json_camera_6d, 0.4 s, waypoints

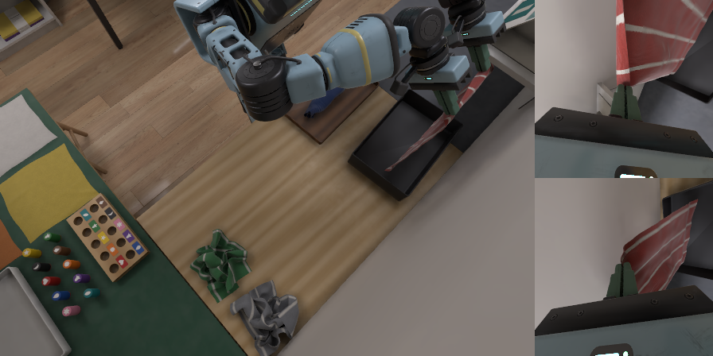R 408 -155 693, 60 63 50, -45 -25 86, 2. L 530 -278 766, 59 63 50, -44 -26 86, 2. Base. Camera 1004, 0 -33 -94
{"right": {"position": [0.408, -0.155, 0.693], "rotation": [-0.663, 0.738, -0.127, -0.447, -0.255, 0.858], "gripper": 0.002}, "left": {"position": [0.530, -0.278, 0.766], "rotation": [-0.673, 0.729, -0.128, -0.443, -0.258, 0.858], "gripper": 0.002}, "base": [0.000, 0.000, 0.000]}

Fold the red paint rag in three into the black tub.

{"right": {"position": [0.432, -0.135, 0.687], "rotation": [-0.663, 0.738, -0.127, -0.446, -0.254, 0.858], "gripper": 0.004}, "left": {"position": [0.553, -0.258, 0.759], "rotation": [-0.672, 0.729, -0.129, -0.442, -0.255, 0.860], "gripper": 0.000}, "base": [0.000, 0.000, 0.000]}
